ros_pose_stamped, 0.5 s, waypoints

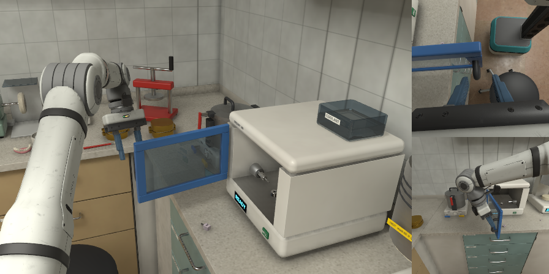R 312 554 213, 6 -42 -90, -99 -16 1, 44. Camera 158 -418 703, 33 85 -41, 93 -36 1
pose: {position: {x: 0.3123, y: 0.5543, z: 0.2135}, orientation: {x: 0.743, y: -0.633, z: 0.164, w: 0.144}}
gripper: {position: 0.0438}

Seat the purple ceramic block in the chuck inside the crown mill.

pose: {position: {x: 0.2688, y: 0.5028, z: 0.2702}, orientation: {x: 0.817, y: -0.556, z: 0.072, w: 0.136}}
gripper: {position: 0.0358}
